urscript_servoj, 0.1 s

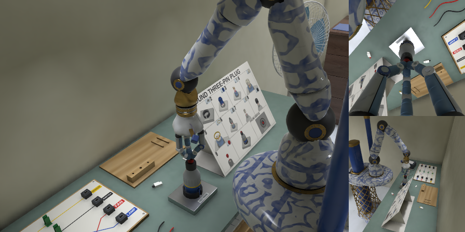R joints -32 12 -15 132 5 36 -7, 367 102 179, 0 0 -100, 94 35 0, 0, tips 0 -7 147, 6 3 147, -6 3 147. Torso joints 588. Base. Camera -148 714 795, 58 -63 -51, -76 -64 -8
servoj([-0.5669, 0.2123, -0.2658, 2.3073, 0.0921, 0.6334, -0.1302])
rq_move(255)
set_thumb([0.000, -0.007, 0.147])
set_index([0.006, 0.003, 0.147])
set_middle([-0.006, 0.003, 0.147])
set_torso([0.588])
set_base([0.000, 0.000, 0.0000])

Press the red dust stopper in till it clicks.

set_thumb([0.000, 0.003, 0.142])
set_index([-0.007, -0.005, 0.139])
set_middle([0.007, -0.004, 0.139])
